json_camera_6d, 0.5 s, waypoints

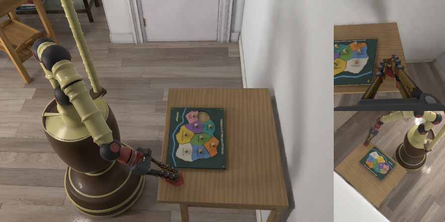R 25 255 1288, 84 40 37, -8 77 -63, 13. Camera 1239, -8 -63 -77
{"arm": {"position": [0.025, 0.255, 1.288], "rotation": [0.535, -0.499, -0.682, -0.085, 0.771, -0.631], "gripper": 0.013}}

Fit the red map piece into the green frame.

{"arm": {"position": [0.097, 0.122, 1.386], "rotation": [0.406, -0.242, -0.881, -0.629, 0.625, -0.462], "gripper": 0.000}}
